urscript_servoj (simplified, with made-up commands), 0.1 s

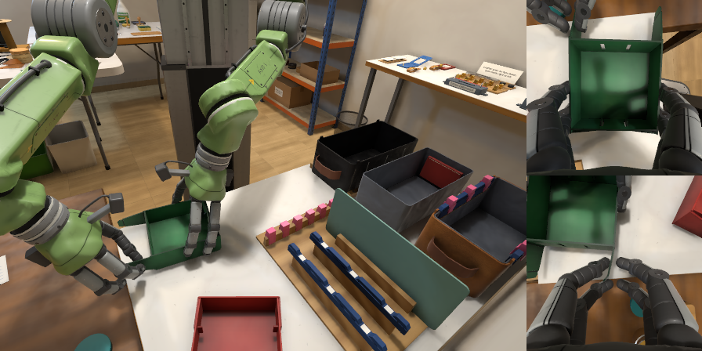R joints 14 8 32 38 57 -108 2, 500 -204 30, -8 42 -91, 97 26 4, 7, tips 18 -12 147, 18 11 147, -18 11 146, -18 -9 146. L joints -33 -13 48 47 39 -82 62, 417 -95 31, 5 -34 -94, -99 -17 0, 115, tips 18 66 148, 18 -65 147, -18 -66 148, -18 67 147. Torso joints 841. Base. Camera 822 -70 455, -76 23 -60, 25 97 5
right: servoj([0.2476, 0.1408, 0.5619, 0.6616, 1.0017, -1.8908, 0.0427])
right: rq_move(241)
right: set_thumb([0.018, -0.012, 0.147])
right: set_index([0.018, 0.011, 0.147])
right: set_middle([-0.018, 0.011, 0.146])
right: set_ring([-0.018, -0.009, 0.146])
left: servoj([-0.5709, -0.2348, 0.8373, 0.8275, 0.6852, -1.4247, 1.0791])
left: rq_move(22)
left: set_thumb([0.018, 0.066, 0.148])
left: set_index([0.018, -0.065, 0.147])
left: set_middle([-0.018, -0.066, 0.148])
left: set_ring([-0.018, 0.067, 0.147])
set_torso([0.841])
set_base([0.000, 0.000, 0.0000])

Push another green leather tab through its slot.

right: servoj([0.2446, 0.1195, 0.5872, 0.6586, 0.9992, -1.8856, 0.1415])
right: rq_move(247)
right: set_thumb([0.018, -0.010, 0.147])
right: set_index([0.018, 0.010, 0.146])
right: set_ring([-0.018, -0.011, 0.147])
left: servoj([-0.5717, -0.2320, 0.8345, 0.8255, 0.6850, -1.4228, 1.0752])
left: rq_move(52)
left: set_thumb([0.018, 0.036, 0.151])
left: set_index([0.018, -0.017, 0.147])
left: set_middle([-0.018, -0.027, 0.152])
left: set_ring([-0.018, 0.024, 0.150])
set_base([0.000, 0.000, 0.0001])
